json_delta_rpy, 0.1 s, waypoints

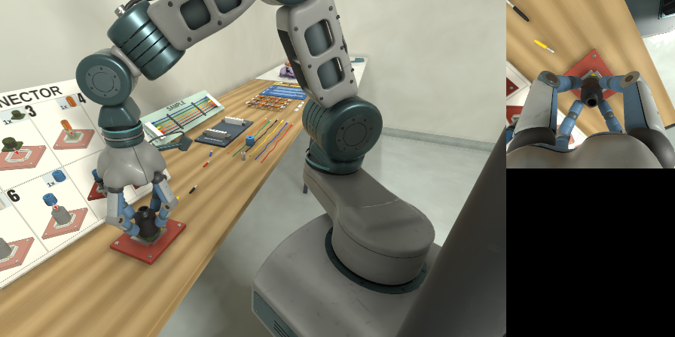R 390 261 57, 0 0 -100, -56 83 0, 48, tips 0 -33 157, 33 0 158, 0 34 158, -33 0 158. Base. Camera -52 361 405, 66 -56 -51, -64 -77 1

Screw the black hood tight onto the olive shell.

{"arm": {"position": {"x": -0.1, "y": 0.0, "z": -0.1}, "rotation": {"roll": 0.0, "pitch": 0.2, "yaw": 16.2}, "grip": 0.31, "thumb": {"thumb_x": 0.0, "thumb_y": -0.1, "thumb_z": 0.0}, "middle": {"middle_x": 0.0, "middle_y": -0.1, "middle_z": -0.1}, "ring": {"ring_x": 0.3, "ring_y": 0.0, "ring_z": -0.1}}}
